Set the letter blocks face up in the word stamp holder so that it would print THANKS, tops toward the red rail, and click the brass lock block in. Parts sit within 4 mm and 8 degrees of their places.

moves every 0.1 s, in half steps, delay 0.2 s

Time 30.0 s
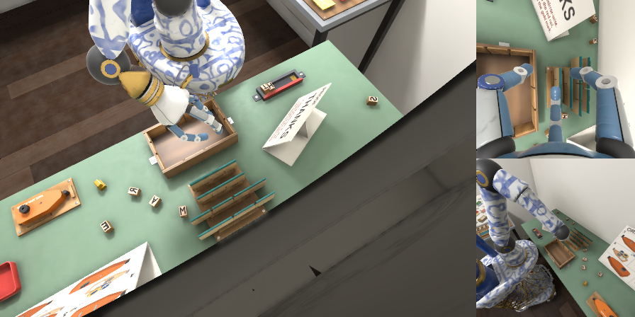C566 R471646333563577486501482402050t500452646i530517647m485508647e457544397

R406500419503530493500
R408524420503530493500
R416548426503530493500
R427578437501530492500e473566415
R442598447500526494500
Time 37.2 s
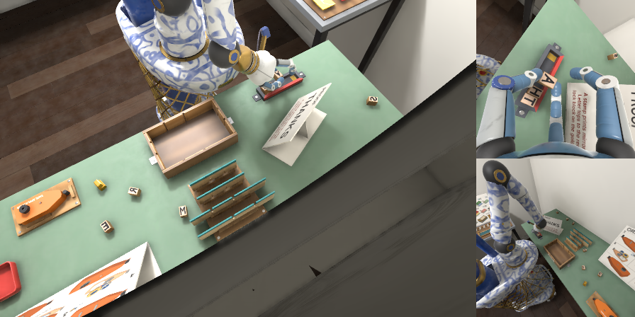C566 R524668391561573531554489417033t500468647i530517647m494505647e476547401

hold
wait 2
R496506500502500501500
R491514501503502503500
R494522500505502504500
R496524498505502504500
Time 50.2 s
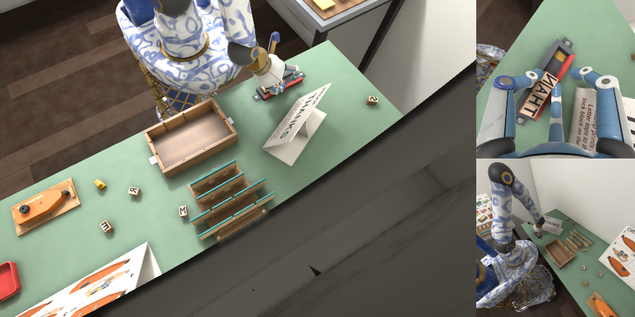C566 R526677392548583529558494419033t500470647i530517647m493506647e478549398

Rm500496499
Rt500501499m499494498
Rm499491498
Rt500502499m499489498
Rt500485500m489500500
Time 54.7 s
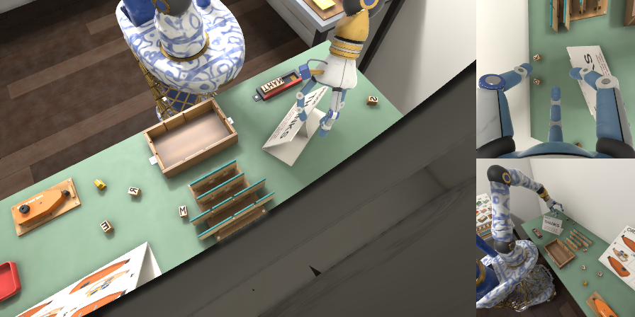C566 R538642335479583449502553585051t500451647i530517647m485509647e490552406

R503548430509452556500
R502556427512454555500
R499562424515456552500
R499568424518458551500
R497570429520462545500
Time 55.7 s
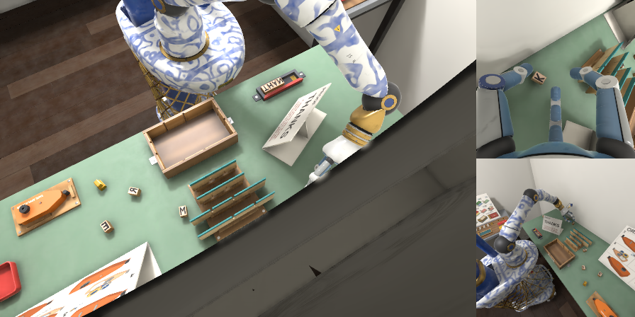C566 R539668300454566441417491555051t500451647i530517647m485509647e511586381

R501508498
hold
R500502500
hold
hold
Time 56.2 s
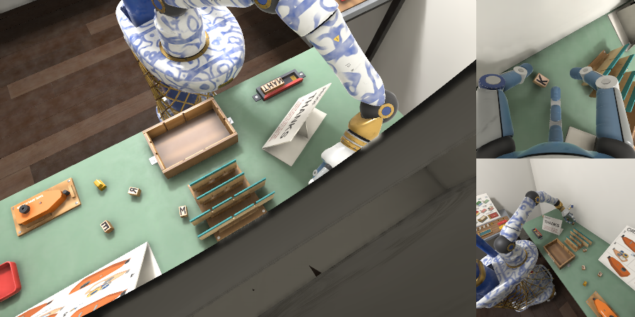C566 R539671298454566441417491555051t500451647i530517647m485509647e512590379

R498506499
R497514497
R497524497
R497526497
R498524499
R500520500503500499500
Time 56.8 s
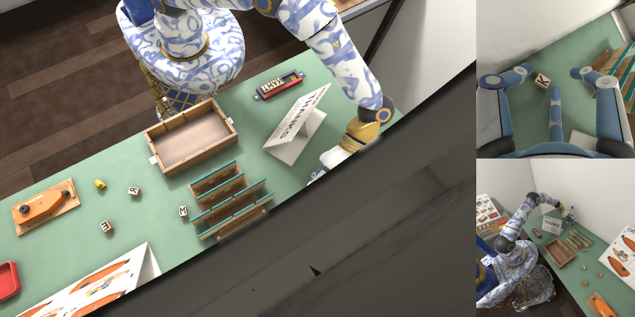C566 R538674298454566441417491555051t500451647i530517647m485509647e512591379

R500514500
R500506500500500500500
hold
hold
hold
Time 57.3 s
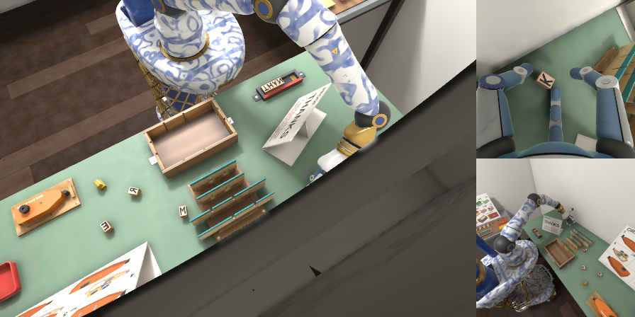C566 R538679298454567442417491555051t500451647i530517647m485509647e513594378

Rt500511500m508495500
Rt500519500
hold
hold
Rt500505499m503498499
Rt500506498m504496498
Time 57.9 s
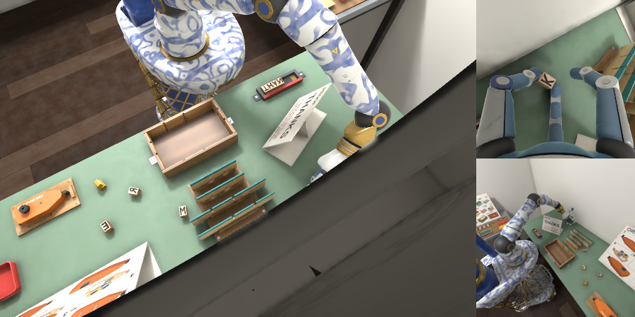C566 R538679298454567442417491555036t500467647i530517647m491505647e513594378

Rt500508497m505494497
Rt500508497m505491497
Rt500508497m505489496
Rt500508497m504487495
hold
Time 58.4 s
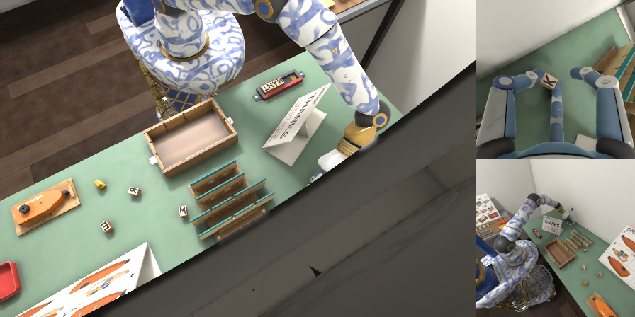C566 R538679298454567442417491555034t500470646i530517647m493507647e513594378

hold
R499492502
R498482504
R499466513499502497500
R498454521496506494500
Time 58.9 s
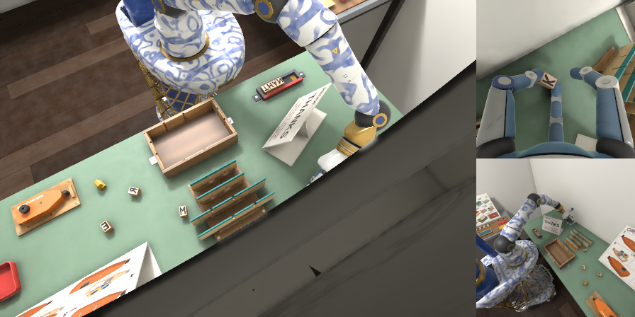C566 R538678298454567442417491555033t500469646i530517647m493505647e513594378

R498442532490514483500
R496434542484522472500
R495424554480530459500
R494424560481536453500
R493426562485542448500
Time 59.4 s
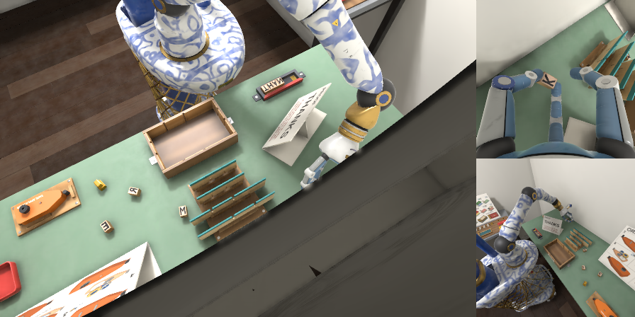C566 R537666304457568441422505562033t500469646i530517647m493505647e509581384

R494434560487544447500
R492440560490546446500
R492446560491548444500
R491454557496552442500
R492460555501552442500
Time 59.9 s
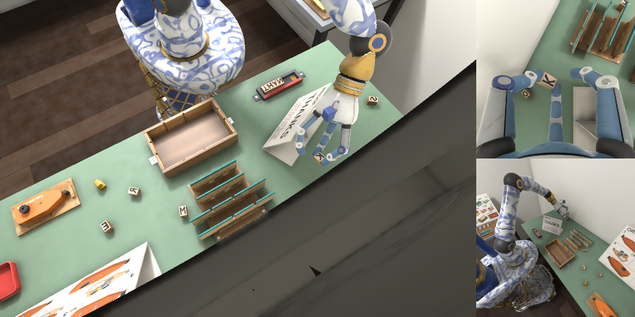C566 R536648320470577443460544580033t500469646i530517647m493505647e497560397

R492468555504554443500
R493472553506554444500
R492478551511556444500
R490484550514558445500
R490490550520558448500
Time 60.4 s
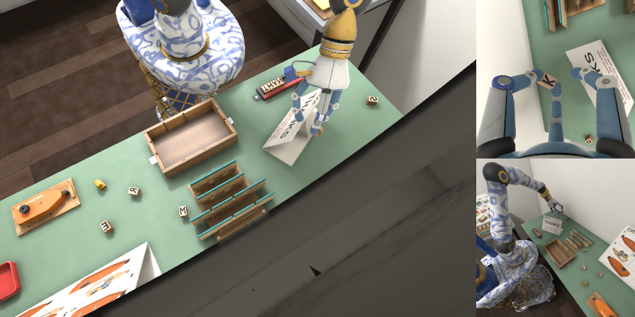C566 R535639333486586451518551584033t500469646i530517647m493505647e482548407

R493496549523556449500
R493500549527556451500
R493504549531558452500
R493510549536558455500
R493516549539556458500
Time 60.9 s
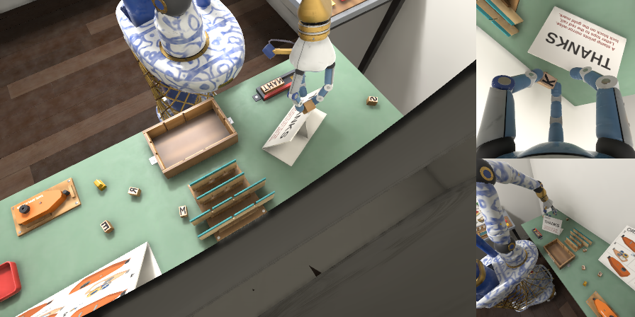C566 R533637348510594468578512561033t500469646i530517647m493505647e468542413

R494520552542556461500
R493524553543554464500
R494530556548552468500
R493536558552550470500
R496540557555550473500
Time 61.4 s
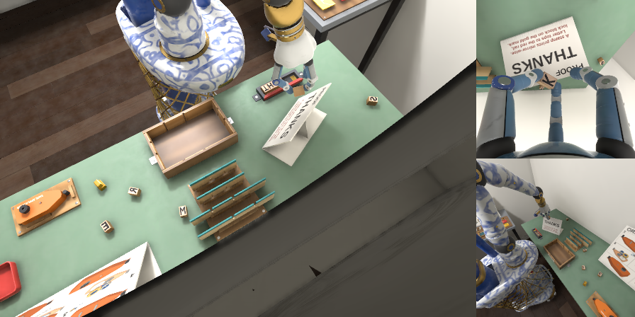C566 R531641361532594487594471517033t500469646i530517647m493505647e460540417

R495544559555548477500
R496550561557544483500
R496556561558542485500
R497558559561540489500
R498558558560536492500
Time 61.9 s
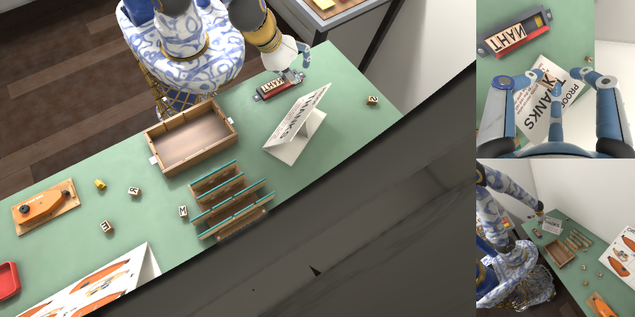C566 R531652379553584512577457453033t500469646i530517647m493505647e461541415

R499554549554530496500e558528440
R500546537543522501500
R499534523528512501500
R499524513514506502500
R499514508506502500500
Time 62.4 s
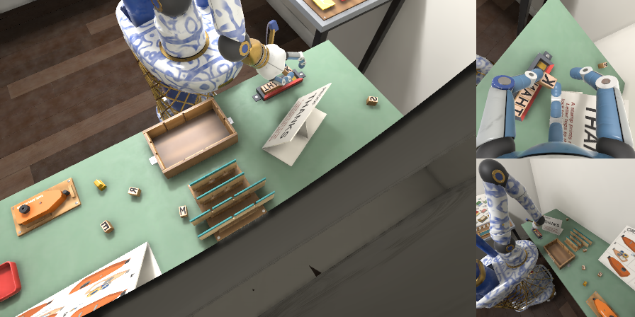C566 R530664393563572530557483420033t500469646i530517647m493505647e473546401

R500508504
hold
R500502500
hold
hold
